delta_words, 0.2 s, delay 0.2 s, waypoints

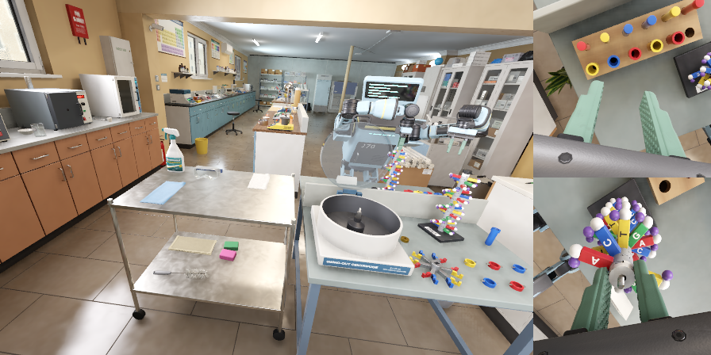R 791 307 1253, 1 100 1, -35 1 -94, 23. L 1012 284 1135, -16 97 -19, -77 0 64, 36. Base. Camera 618, 2 40 92, 100 -6 0

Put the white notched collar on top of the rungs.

R right 0 tipaway 0 open 13 L right 0 tipaway 0 B500500500
